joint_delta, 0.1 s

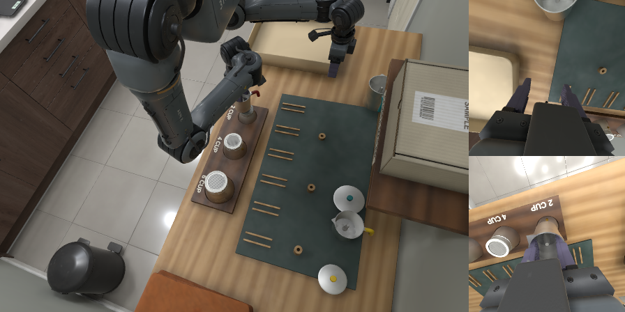R joints -7 7 -73 100 -68 -94 -34, 26 61 145, -1 0 -100, 8 100 0, 36. L joints -18 -9 15 113 -46 -95 29, 308 248 167, 0 0 -100, 1 -100 0, 63. Torso joints 717. Base. Camera 322 -520 970, -26 38 -89, 93 34 -13

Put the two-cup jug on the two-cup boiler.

R508499503494500508498503 L501500500500500500500500 B500500500
